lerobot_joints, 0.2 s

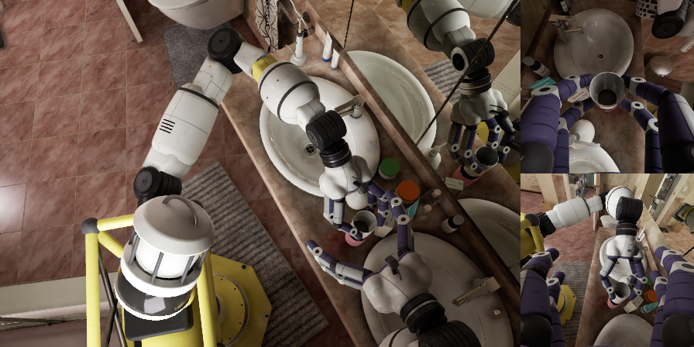R joints 78 -2 -11 92 97 -108 66, 578 53 1198, -25 87 -44, 93 34 14, 202, tips 29 -117 235, 29 116 235, -29 116 235, -29 -116 235. L joints 114 52 -88 115 -67 58 -93, 651 110 981, 25 -64 -72, -93 -36 0, 52, tips 30 39 234, 29 -39 234, -29 -38 234, -29 39 234. Torso joints 371. Camera 367 -153 2204, 0 37 -93, 98 -18 -7
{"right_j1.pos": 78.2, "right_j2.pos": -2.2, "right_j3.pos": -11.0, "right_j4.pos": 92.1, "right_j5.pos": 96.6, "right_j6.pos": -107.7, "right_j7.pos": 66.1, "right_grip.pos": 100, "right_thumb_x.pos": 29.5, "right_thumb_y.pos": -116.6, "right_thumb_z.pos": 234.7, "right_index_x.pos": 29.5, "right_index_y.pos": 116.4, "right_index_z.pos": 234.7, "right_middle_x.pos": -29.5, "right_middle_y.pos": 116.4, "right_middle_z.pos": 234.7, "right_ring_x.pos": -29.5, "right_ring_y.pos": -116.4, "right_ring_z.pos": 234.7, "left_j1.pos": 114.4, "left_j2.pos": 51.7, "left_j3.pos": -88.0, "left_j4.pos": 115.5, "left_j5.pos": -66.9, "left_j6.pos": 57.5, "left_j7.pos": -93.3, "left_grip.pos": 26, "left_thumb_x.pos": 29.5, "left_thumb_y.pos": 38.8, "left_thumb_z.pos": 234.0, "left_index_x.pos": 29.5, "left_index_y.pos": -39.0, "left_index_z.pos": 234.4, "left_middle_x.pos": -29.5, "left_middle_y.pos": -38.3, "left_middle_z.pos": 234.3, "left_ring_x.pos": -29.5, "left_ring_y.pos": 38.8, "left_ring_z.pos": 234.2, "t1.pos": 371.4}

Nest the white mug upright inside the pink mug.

{"right_j1.pos": 78.2, "right_j2.pos": -2.3, "right_j3.pos": -11.0, "right_j4.pos": 92.1, "right_j5.pos": 96.6, "right_j6.pos": -107.7, "right_j7.pos": 66.1, "right_grip.pos": 100, "right_thumb_x.pos": 29.5, "right_thumb_y.pos": -116.6, "right_thumb_z.pos": 234.7, "right_index_x.pos": 29.5, "right_index_y.pos": 116.3, "right_index_z.pos": 234.7, "right_middle_x.pos": -29.5, "right_middle_y.pos": 116.3, "right_middle_z.pos": 234.7, "right_ring_x.pos": -29.5, "right_ring_y.pos": -116.3, "right_ring_z.pos": 234.7, "left_j1.pos": 114.4, "left_j2.pos": 52.3, "left_j3.pos": -89.5, "left_j4.pos": 116.6, "left_j5.pos": -67.7, "left_j6.pos": 55.5, "left_j7.pos": -93.6, "left_grip.pos": 18, "left_thumb_x.pos": 29.5, "left_thumb_y.pos": 29.2, "left_thumb_z.pos": 231.5, "left_index_x.pos": 29.5, "left_index_y.pos": -22.3, "left_index_z.pos": 229.8, "left_middle_x.pos": -29.5, "left_middle_y.pos": -22.0, "left_middle_z.pos": 229.7, "left_ring_x.pos": -29.5, "left_ring_y.pos": 22.3, "left_ring_z.pos": 229.6, "t1.pos": 371.5}
